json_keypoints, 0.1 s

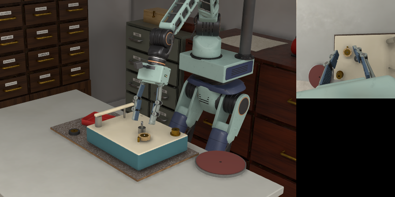R 659 266 168, 39 13 -91, 24 -97 -3, 58. Base. Camera 1704 1394 828, -64 -68 -36, -73 68 2
{"arm": {"points": [612.6, 250.9, 277.3, 649.7, 303.8, 168.9, 668.7, 228.3, 166.6]}, "base": [0.0, 0.0, 0.000]}

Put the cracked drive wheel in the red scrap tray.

{"arm": {"points": [613.5, 252.1, 264.7, 650.7, 303.5, 155.7, 669.7, 228.0, 154.4]}, "base": [0.0, -0.1, 0.000]}
